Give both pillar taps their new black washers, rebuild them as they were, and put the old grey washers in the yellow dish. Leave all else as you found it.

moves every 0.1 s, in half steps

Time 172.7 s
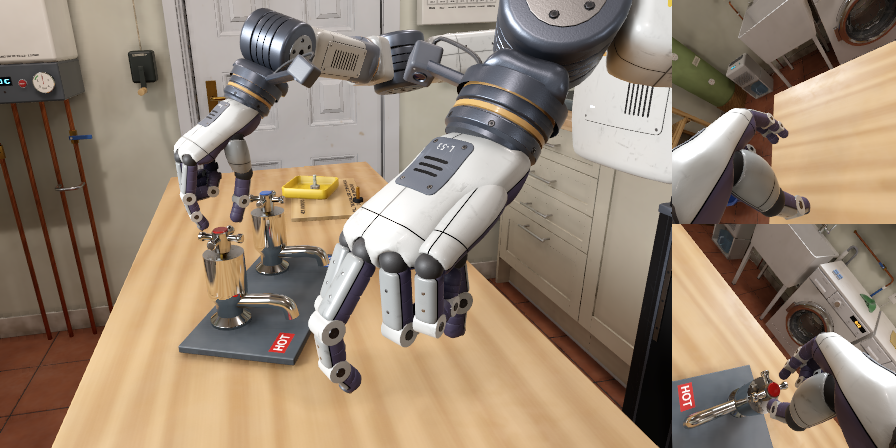C520 R462551401500600500415500447015t515526625i515568625m506544572r490541564l479539559e526513484 L510547325500600500585500552077t515499625i524407626m506407625r490459566l479461560e612504319

Rt500507500i500495500m500499502r500499503
hold
Ri500495500m500500501
Rt500506500i500495500
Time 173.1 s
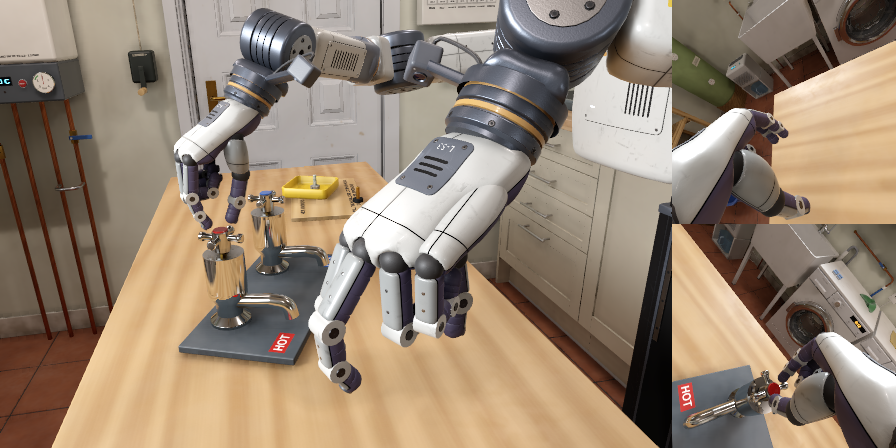C520 R462551401500600500415500447006t515532625i515563625m506543574r491540566l478539559e526513484 L510547325500600500585500552077t515499625i524407626m506407625r490459566l479461560e612504319

Rt500505500i500495500
Rt500506500i500495500
Rt500506500i501495500
Rt500506500i501495500
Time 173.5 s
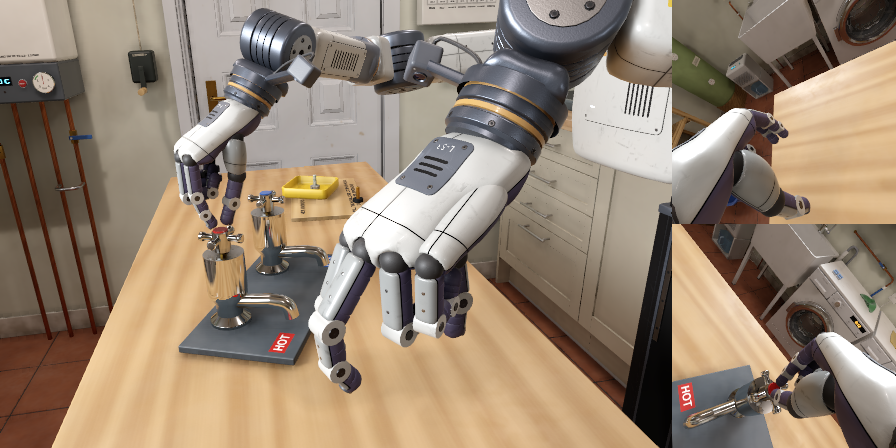C520 R462551401500600500415500447000t515540625i516557626m506544574r491540566l478539559e526513484 L510547325500600500585500552077t515499625i524407626m506407625r490459566l479461560e612504319

Ri501495500
Ri500495500
R500504500t500504498i500496498r500500499
R500510500t501510496i502491496m500500498r500501498l501500499
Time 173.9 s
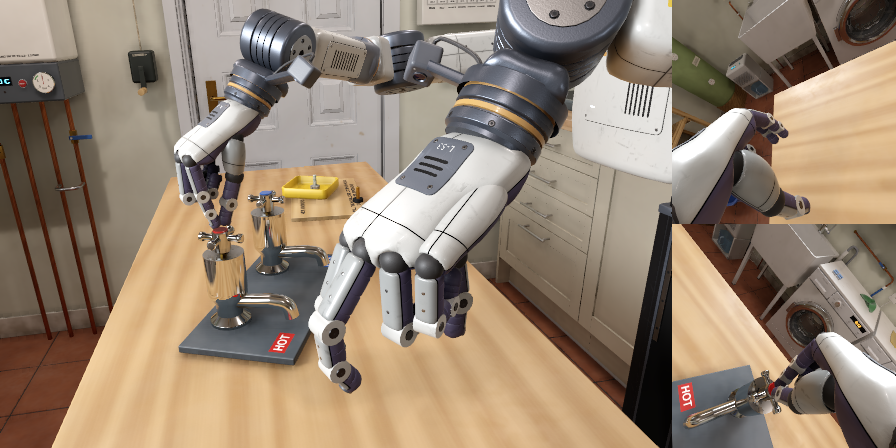C520 R462551401500600500415500447000t515542625i516553626m506544574r491540566l478539559e526513484 L510547325500600500585500552077t515499625i524407626m506407625r490459566l479461560e612504319

R500516500t501509497i502492497m500500497r500500497l501500497
R500520500t501505499i501495499m500500497r500500497
R500528500t501507498i501493498m500500497r500500497l500500498
R500536500t501510497i501492497m500500497l500501498
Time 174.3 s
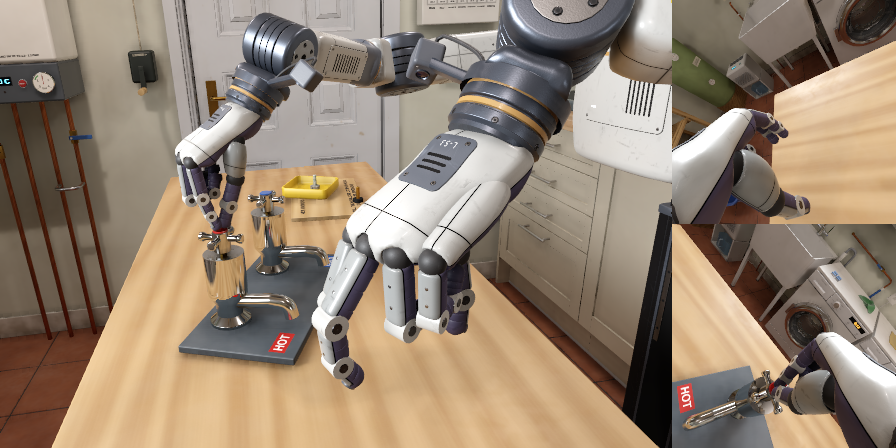C520 R462552401499600499415498447000t515542625i517552625m506544570r491540562l479539556e526514484 L510547325500600500585500552077t515499625i524407626m506407625r490459566l479461560e612504319

R500540500t501511496i501491497m500500497r499501498
R500542500t501510497i501493498m500500497r499501498l500501498
R498542501502500496500m500500499l500500499
hold
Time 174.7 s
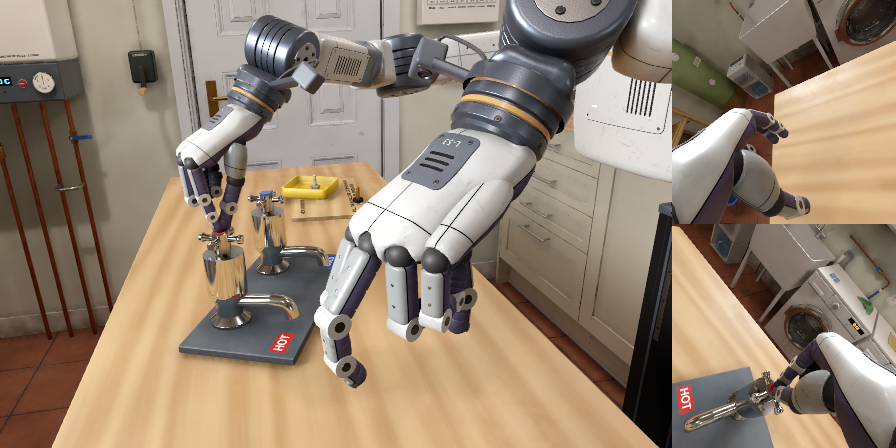C520 R462552401498600498415497447000t515542625i517552626m506544567r490541560l478540554e526515485 L511547325500600500585500552077t515499625i524407626m506407625r490459566l479461560e612504319

R498536501
R500526500t501511497i501493497
R500514500t501512496i501492497
R500502500t501513495i501490496m500500499r500501499l500500499
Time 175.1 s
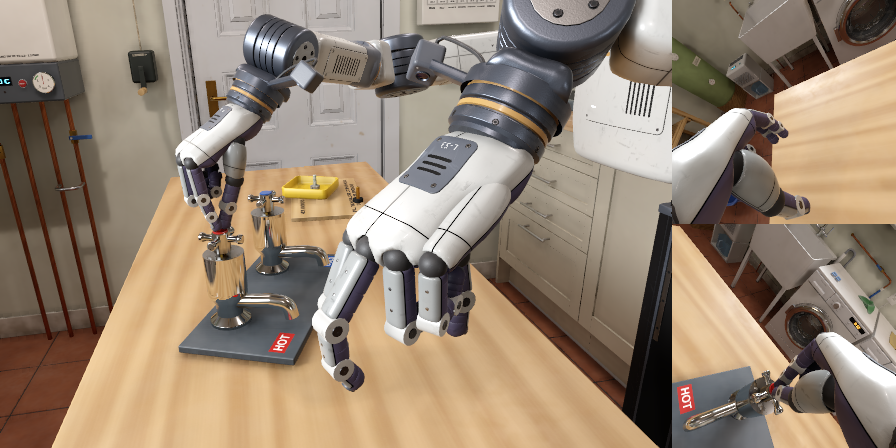C520 R462552401499600499415498447000t514542625i517552625m506544567r490541560l478540554e525515485 L510547325500600500585500552077t515499625i524407626m506407625r490459566l479461560e612504319

R500496500t501510497i501493498
Ri501492497
Rt502510496i502491496
R500498500
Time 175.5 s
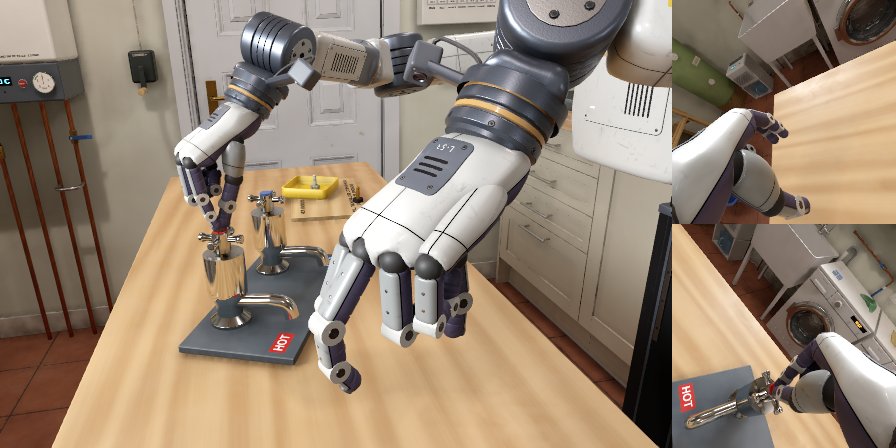C520 R462551401500600500415500447000t514543625i517553625m506544566r490542559l478540553e526514484 L510547325500600500585500552077t515499625i524407626m506407625r490459566l479461560e612504319

Rt502512495i502488495m500500499r500500499
hold
R500496500t501503498i500497498m500500501r500500501l501500501
R501492502t501486501i499513501m500500505r500499505l500500503
R503488510t501474500i499524500m500500504r500499504l500499503
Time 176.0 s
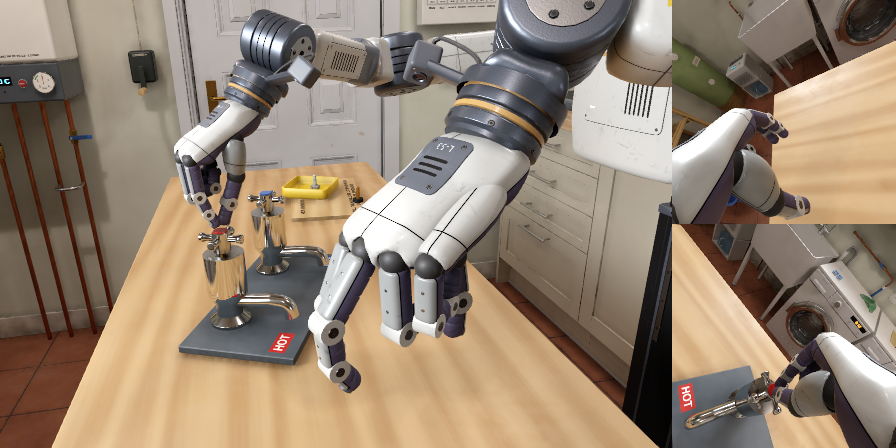C520 R462550401500600500415500447000t515540624i516555625m506544568r490541560l478540555e526514484 L510547325500600500585500552077t515499625i524407626m506407625r490459566l479461560e612504319

R504486522t500475500i498524500
R507482540i499514500m500500502r500500502l500500502e485492546
R513482553m500500504r500500502l501500502
R514490572r500500502
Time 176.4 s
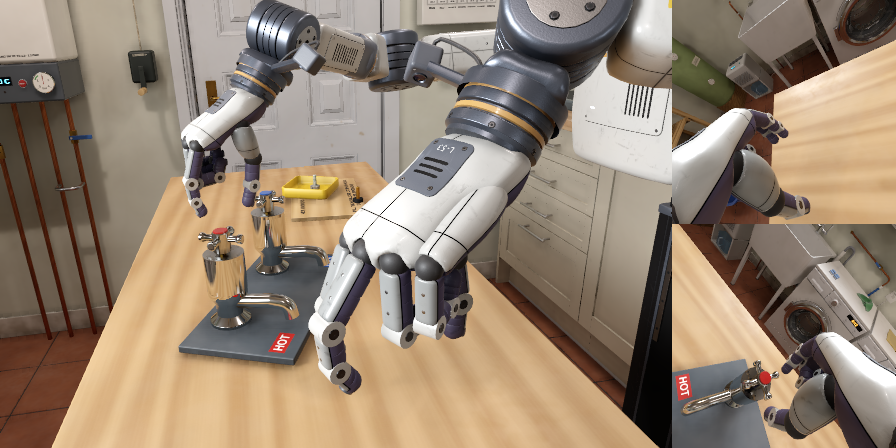C520 R463547407500600500415500447030t515516624i515578626m506544572r490541564l478540558e523513493 L510548325500600500585500552077t515499625i524407626m506407625r490459566l479461560e612504319

R519498584r500500502l501500501
R521506594l500500501
R523508596
R521510590e504512595
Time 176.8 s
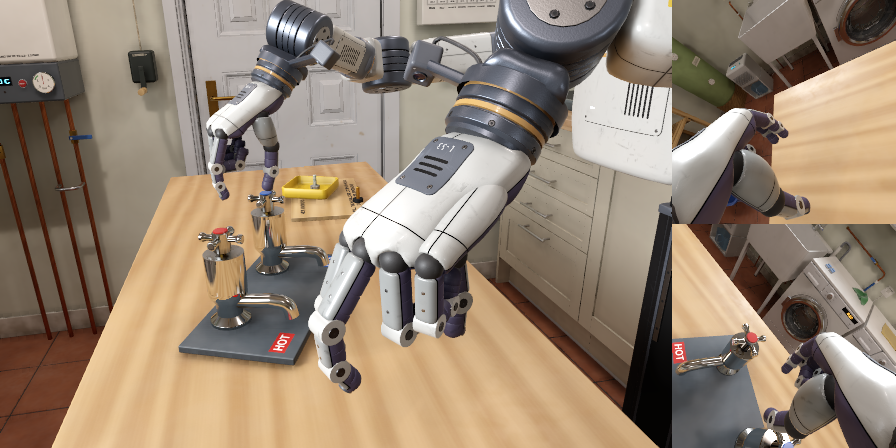C520 R467548424499600500415499447031t515515624i515578626m506544574r490541566l478539559e522516512 L510547325500600500585500552077t515499625i524407626m506407625r490459566l479461560e612504319

R518510579e507506582
R515510566
R511508554
R507506532
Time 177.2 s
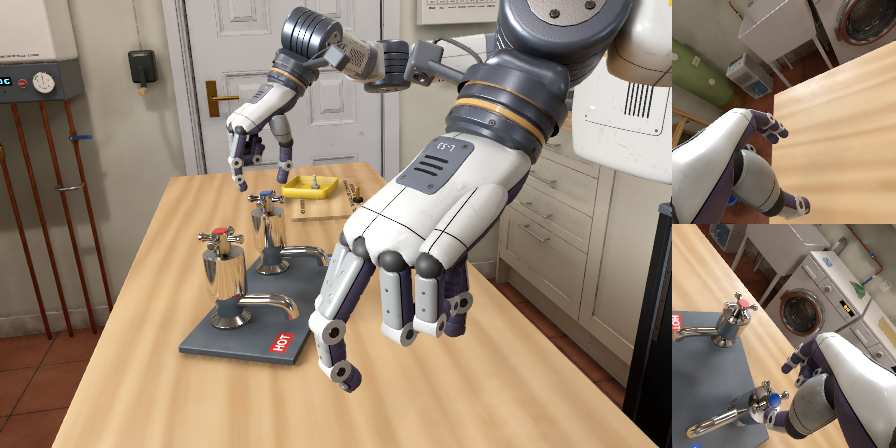C520 R471549438500600499415499447031t515515624i515578626m506544574r490541566l478539559e524518526 L510547325500600500585500552077t515499625i524407626m506407625r490459566l479461560e612504319

hold
R501502502
hold
R500500500500502500500
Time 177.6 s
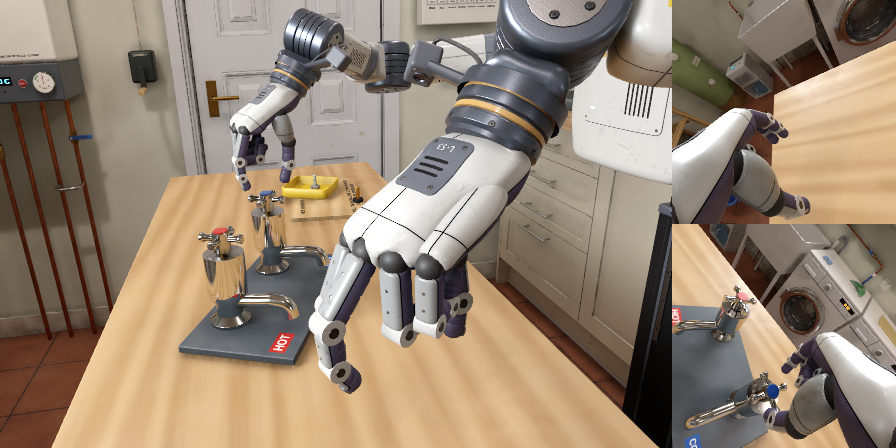C520 R471550440500600500415500447031t515515624i515578626m506544574r490541566l478539559e524518528 L510547325500600500585500552077t515499625i524407626m506407625r490459566l479461560e612504319

hold
hold
hold
R499510498t500505501i500494500
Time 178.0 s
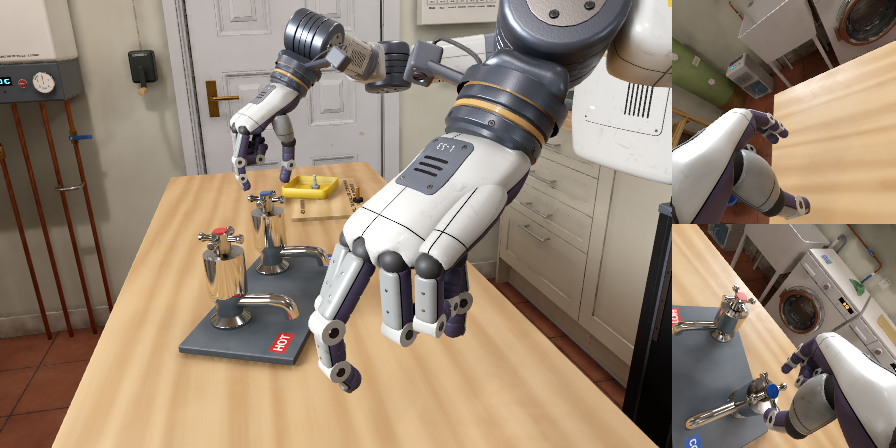C520 R471550440500600500415500448030t515516624i515578626m506544574r490541566l478539559e524518528 L510547325500600500585500552077t515499625i524407626m506407625r490459566l479461560e612504319

R497520500
R498532501t500505500i500494500
R498536501t500505500i500494500
R500532500t500505500i500493500
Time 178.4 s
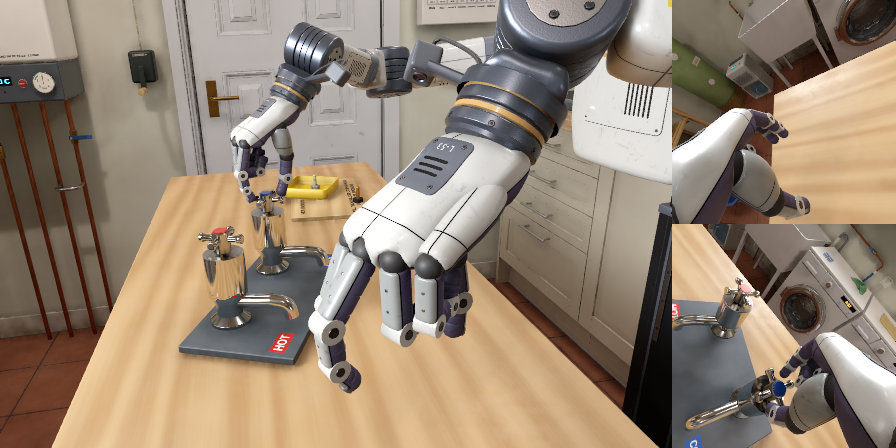C520 R471556440500600500415500448020t515522625i515570626m506544574r490541566l478539559e524520528 L510547325500600500585500552077t515499625i524407626m506407625r490459566l479461560e612504319

R500524500t500505500i500493500
Rt500505500i500493500
Rt500505500i500493500
Rt500506500i501493500
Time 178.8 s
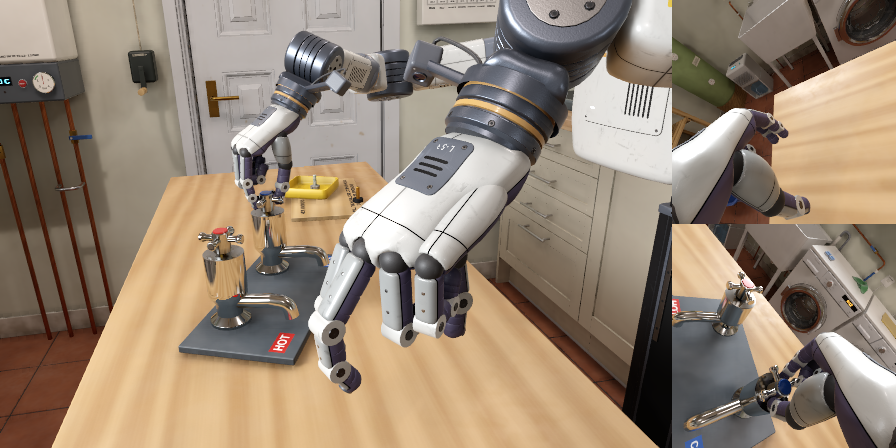C520 R471558440500600500415500448010t515528625i515563626m506544574r490541566l478539559e525522528 L510547325500600500585500552077t515499625i524407626m506407625r490459566l479461560e612504319

Rt500505499i500498499
Rt501508498i502489497
Rt503524491i505473489m500500498r500500498l501500499
Rt504537482i508460478m500500497r500500497l501500497
Rt506542478i510457473m500500497
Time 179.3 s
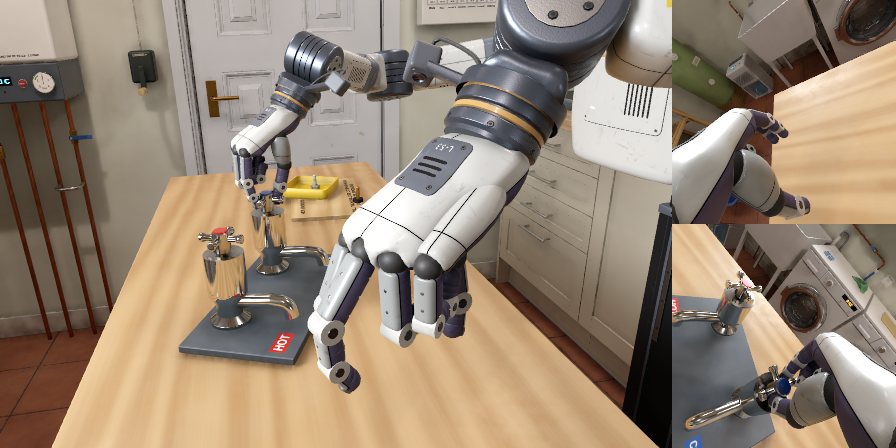C520 R470558440500600500415500448006t515531624i515561626m506544572r490541564l479539557e525522528 L510547325500600500585500552077t515499625i524407626m506407625r490459566l479461560e612504319

Rt505541478m500500497r500500497l501500498
Ri510457474m500500497r500500497l501500498
Rm500500497l500500498
R502496496t506539479m500500497r500500497l500500498
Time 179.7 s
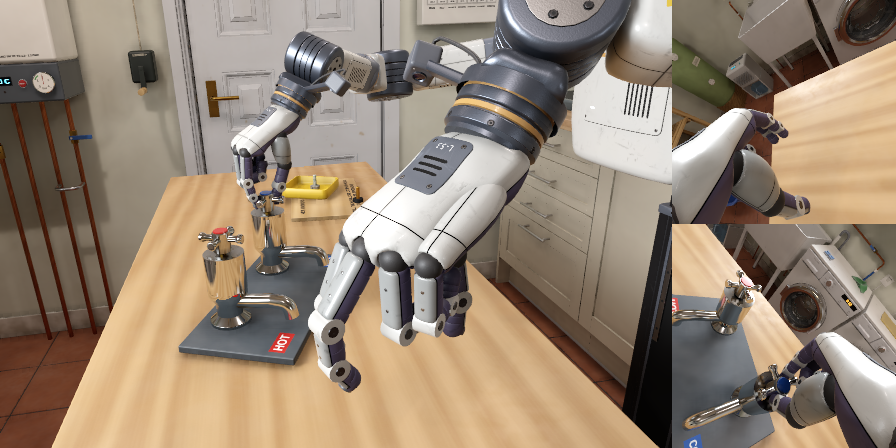C520 R470558440500600500415500448005t515532624i515561626m506544568r490541561l479540555e525522529 L510547325500600500585500552077t515499625i524407626m506407625r490459566l479461560e612504319

R502490496
R502484496m500500497r500501497l500501498
R502478496
R502472496m500500497r500501498l500501498
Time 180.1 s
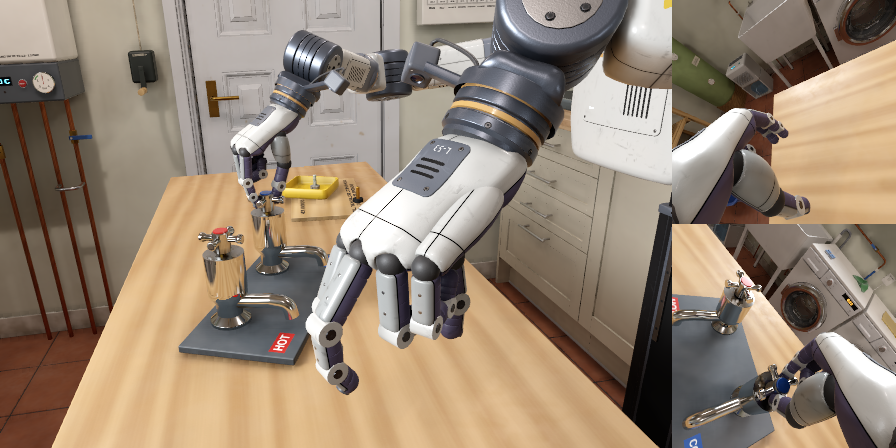C520 R470557440500600500415500448005t515532624i515561626m506545565r490541558l479540552e525522528 L509548325501600500585499552077t515499625i524407626m506407625r490459566l479461560e612504319

R504464495
R503468498
R502472496i510456473m500501499r499501499l500501499
R499480498502500499500t504536482i509458476
